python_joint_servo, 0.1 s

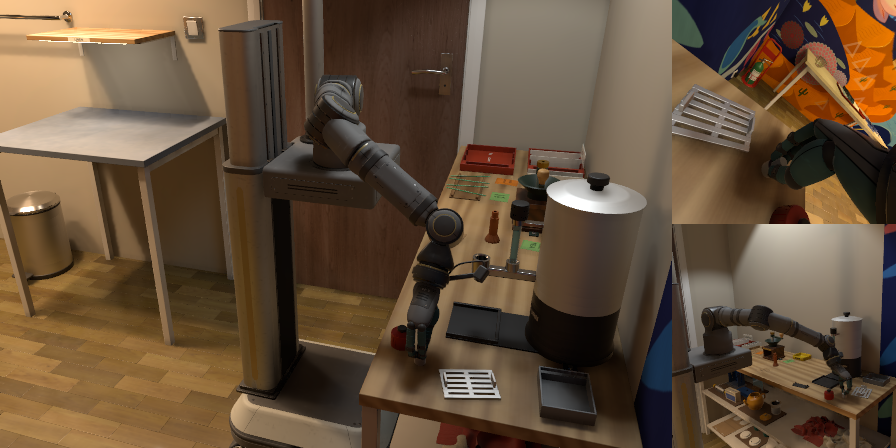R joints 82 84 56 69 68 -64 -76, 363 -484 32, 1 0 -100, -25 -97 0, 5, tips 13 30 104, 20 47 105, 6 49 105. Torso joints 579. Base. Camera 485 -1323 661, -28 86 -42, 95 31 -1
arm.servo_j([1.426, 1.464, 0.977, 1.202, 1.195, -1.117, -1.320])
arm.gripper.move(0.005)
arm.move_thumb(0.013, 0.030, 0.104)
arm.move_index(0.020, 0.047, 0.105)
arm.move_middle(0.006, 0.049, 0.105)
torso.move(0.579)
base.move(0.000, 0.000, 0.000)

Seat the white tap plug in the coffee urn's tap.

arm.servo_j([1.457, 1.408, 0.996, 1.271, 1.213, -1.128, -1.336])
arm.gripper.move(0.000)
arm.move_thumb(0.014, 0.036, 0.102)
arm.move_index(0.019, 0.042, 0.104)
arm.move_middle(0.006, 0.046, 0.104)
